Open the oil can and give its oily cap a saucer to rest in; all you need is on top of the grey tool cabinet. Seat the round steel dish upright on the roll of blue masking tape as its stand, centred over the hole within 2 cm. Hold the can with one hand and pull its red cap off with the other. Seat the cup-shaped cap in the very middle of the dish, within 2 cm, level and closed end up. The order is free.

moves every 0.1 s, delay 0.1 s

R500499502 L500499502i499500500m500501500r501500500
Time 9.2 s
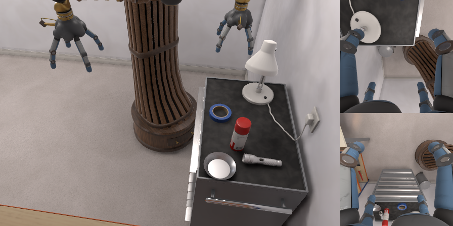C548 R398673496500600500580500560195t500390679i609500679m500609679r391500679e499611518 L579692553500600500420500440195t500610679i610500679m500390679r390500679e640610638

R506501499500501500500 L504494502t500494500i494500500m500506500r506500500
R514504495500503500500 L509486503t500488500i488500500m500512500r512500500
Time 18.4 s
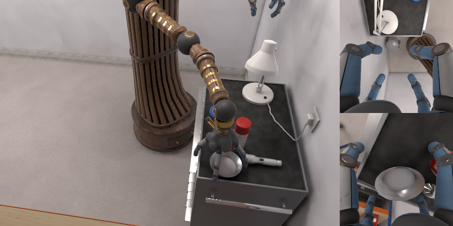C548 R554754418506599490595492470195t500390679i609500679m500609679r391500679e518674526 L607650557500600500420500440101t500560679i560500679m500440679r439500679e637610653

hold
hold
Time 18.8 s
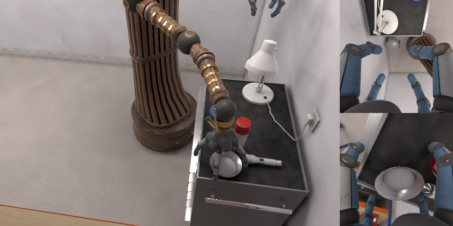C548 R554754418506599489595492470195t500390679i609500679m500609679r391500679e519674526 L607650557500600500420500440101t500560679i560500679m500440679r439500679e637610653

R490498504502500501500t500512500i488500500m500488500r512500500
R491498505502500501500t500510500i489500500m500502500r511500500
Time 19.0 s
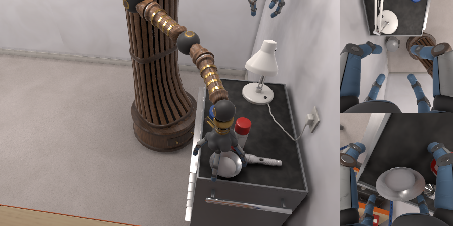C548 R553754419505599491595493469192t500394679i606500679m500606679r394500679e518674525 L607650557500600500420500440101t500560679i560500679m500440679r439500679e637610653

R493499506502500501500t500508500i489500500r511500500
R493499508502500501500t500505500i496500500r504500500
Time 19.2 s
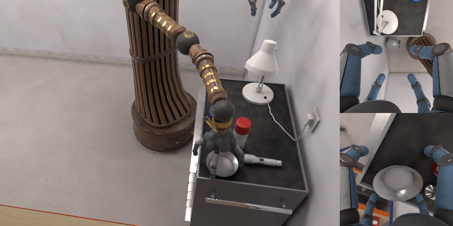C548 R551754419504600493595494469179t500402679i598500679m500601679r402500679e517674525 L607650557500600500420500440101t500560679i560500679m500440679r439500679e637610653

R494499509t500505500i496500500r504500500
R496498510501500501500t500496500m500496501
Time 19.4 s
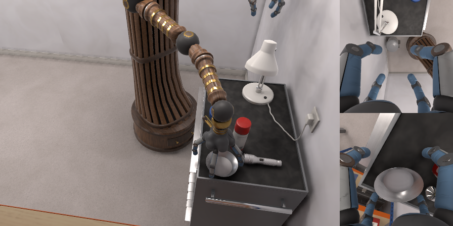C548 R550754420503600494595495469182t500406679i593500679m500608679r407500679e518674525 L606650557500600500420500440101t500560679i560500679m500440679r439500679e637610653

R498498510501500501500t500498501i492500501m500490503r508500501
R498498510501500501500t500502501i487500501m500484503r513500501
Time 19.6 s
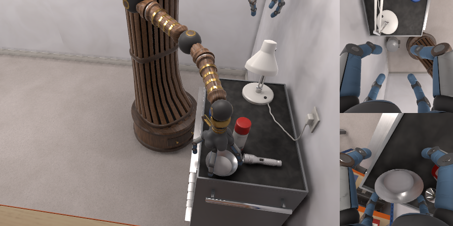C548 R549754422503600495595496469181t500407679i592500679m500608679r408500679e520674527 L607650557500600500420500440101t500560679i560500679m500440679r439500679e637610653

R498499510501500501500t500507501i486500501m500484503r515500501
R497499509501500501500t500508500i488500500m500486501r513501500
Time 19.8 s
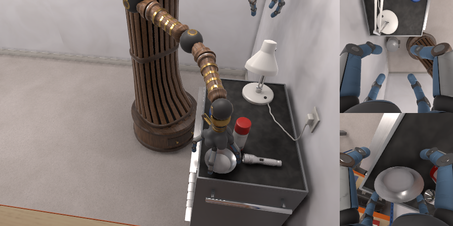C548 R549754424502600496595496469175t500406680i586500680m500601681r413499680e522674529 L607650557500600500420500440101t500560679i560500679m500440679r439500679e637610653

R497499509t500508500i490500500m499488501r511501500
R498498509501500500500t500508500i496500500m499490500r505501500
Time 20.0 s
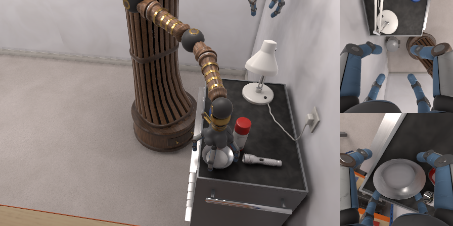C548 R548754426502600496595497469161t500411680i578500680m501591682r422499680e524674531 L607650557500600500420500440101t500560679i560500679m500440679r439500679e637610653

Rt500496499i515500499m500502497r485500499
Ri519500498m500504496r481500498
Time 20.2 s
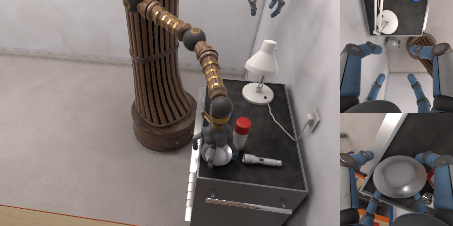C548 R548754427502600497595497469150t500416680i574500680m500586682r425500680e526674532 L607650557500600500420500440101t500560679i560500679m500440679r439500679e637610653

Rt500494499
Ri505500499r495500499
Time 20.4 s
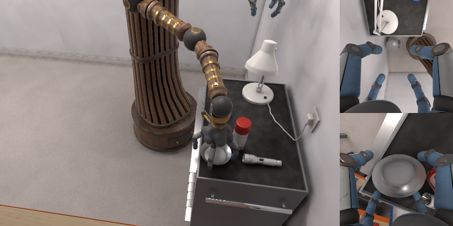C548 R548754428502600497595497469156t500412680i585500680m500587680r414500680e526674532 L607650558500600500420500440101t500560679i560500679m500440679r439500679e637610653

Rm500501500r501500500
Ri498500500
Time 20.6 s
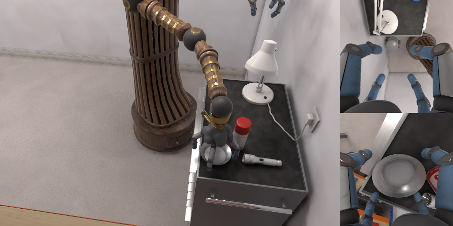C548 R548754427502600497595498469160t500410679i592500678m500590678r408500678e526674532 L607650557500600500420500440101t500560679i560500679m500440679r439500679e637610653

R499499501
hold
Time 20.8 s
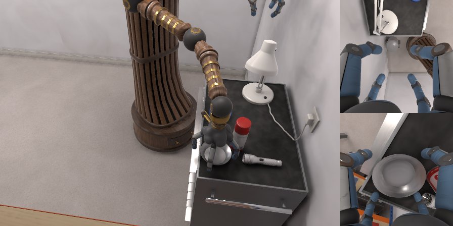C548 R548754427502600497595498469160t500411679i591500679m500590679r409500679e526674532 L607650557500600500420500440101t500560679i560500679m500440679r439500679e637610653

R499499501
hold
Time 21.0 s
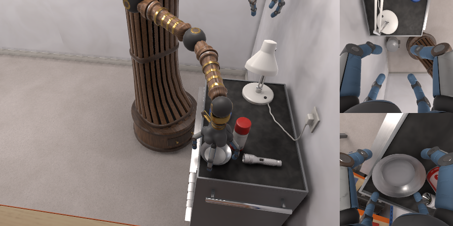C548 R548754427502600497595498469160t500411679i590500678m500590679r410500679e525674532 L607650557500600500420500440101t500560679i560500679m500440679r439500679e637610653

hold
R501499501501500501500t500502499i496500500m500497500r503500500
R503500501502500501500t500504499i494500500m500494500r506500500
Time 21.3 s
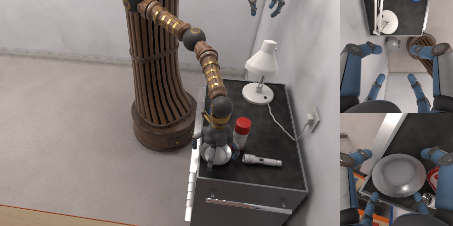C548 R548754427502600497595498469160t500411679i590500678m500590679r410500679e525674532 L607650557500600500420500440101t500560679i560500679m500440679r439500679e637610653

R502500501502500501500t500504500
R502499502t500503500m500496500r504500500
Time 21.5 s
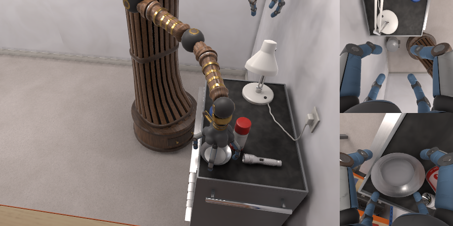C548 R549754427500600499595499469155t500413678i587500678m500588679r412500679e523674530 L607650558500600500420500440101t500560679i560500679m500440679r439500679e637610653

R500499502501500500500
Rt500499501i496500501m500496501r504500501
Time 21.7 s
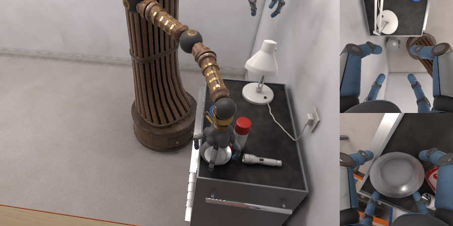C548 R550754427500600500595500469150t500415679i585500678m500585679r415500679e521674528 L607650557500600500420500440101t500560679i560500679m500440679r439500679e637610653

Rt500503501i491500501m500491501r509500501
Rt500499500i499500500m500499500r501500500
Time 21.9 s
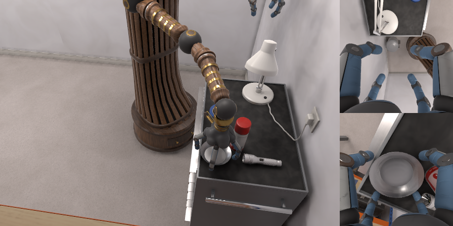C548 R550754427499600501595501469149t500415679i584500679m500584679r416500679e520674527 L607650557500600500420500440101t500560679i560500679m500440679r439500679e637610653

Rt500509501i494500500m500493500r507500500
Rt500509501i494500500m500494500r506500500
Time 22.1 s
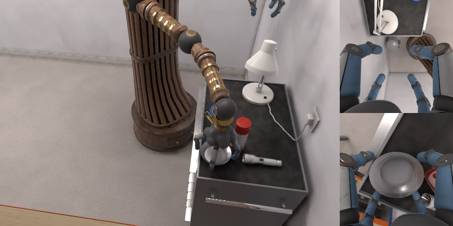C548 R550754427500600501595501469143t500416679i579500679m500579679r421500679e520674527 L607650557500600500420500440101t500560679i560500679m500440679r439500679e637610653

Rt500509501
Rt500508500i494500500m500494500r506500500
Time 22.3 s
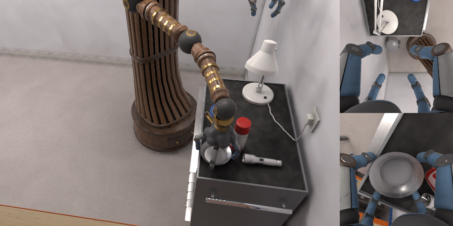C548 R550754427500600501595501469135t500422680i577500679m500576679r424500679e520674527 L607650557500600500420500440101t500560679i560500679m500440679r439500679e637610653

Rt500509500i494500500m500494500r506500500
Rt500510500i494501500r506500500
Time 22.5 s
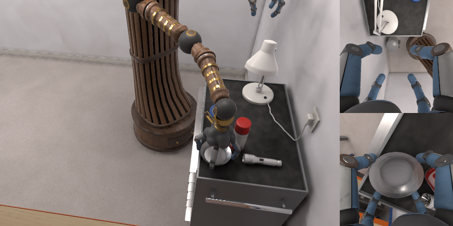C548 R550754427500600501595501469131t500425680i575500679m500575679r425500679e520674527 L607650557500600500420500440101t500560679i560500679m500440679r439500679e637610653

Rt500510500i494501500m500494500r506500500
Rt500507499i494501500m500494500r506500500
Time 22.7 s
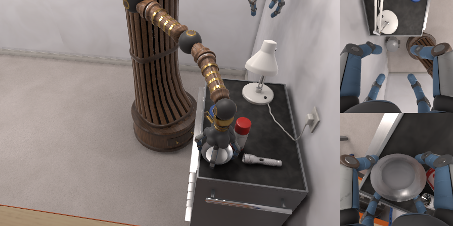C548 R550754427500600501595501469122t500430680i572500679m500572679r428500679e520674527 L607650557500600500420500440101t500560679i560500679m500440679r439500679e637610653

Rt500504499i494500500r506500500
Rt500500499i494499500r506500500
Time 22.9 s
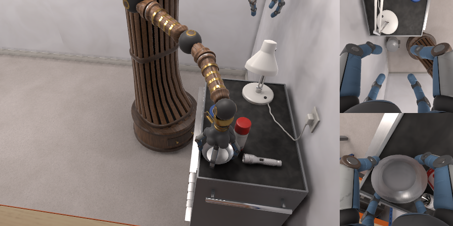C548 R550754427500600501595501469119t500433680i570501679m500572679r430500679e520674527 L607650557500600500420500440101t500560679i560500679m500440679r439500679e637610653

hold
hold
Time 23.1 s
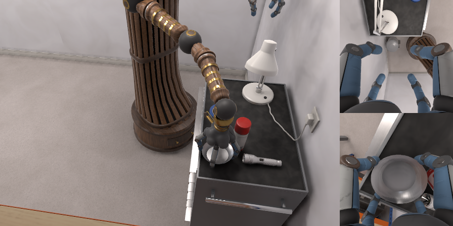C548 R550754427500600501595501469119t500432680i569500679m500571679r432500679e520674527 L607650557500600500420500440101t500560679i560500679m500440679r439500679e637610653

Rt500502498i497500499r501500499
R499498502i496500499m500494499r500501499
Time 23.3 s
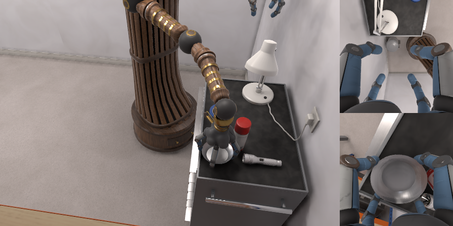C548 R550754427500600501595501469119t500431679i569500679m500570679r432500679e520674527 L607650557500600500420500440101t500560679i560500679m500440679r439500679e637610653

R499496502t500503498i495501499 L499500501
R498493502t500504499i494501499m500494499e492498494 Le502500497
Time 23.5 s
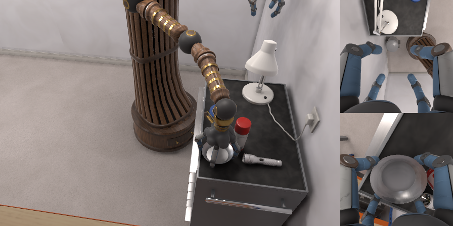C548 R550754427500600501595501469118t500432678i569500679m500570679r431500679e520674527 L607650557500600500420500440101t500560679i560500679m500440679r439500679e637610653

R498490502t500505501i495501500m501494500r502501500e492493494 Le503497497
R498487503t500503502r504500500e491489493 L499500502e504496497
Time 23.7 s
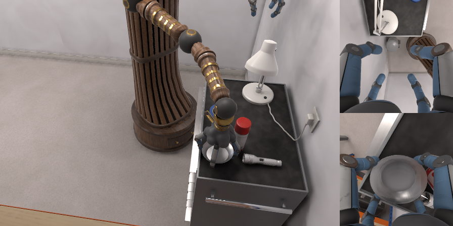C548 R550752427500600500595501469118t500432678i567500678m499569679r431500679e520673527 L607650557500600500420500440101t500560679i560500679m500440679r439500679e637610653

R498483503e491487493 Le505496497
R499481502e491485493 Le505494497
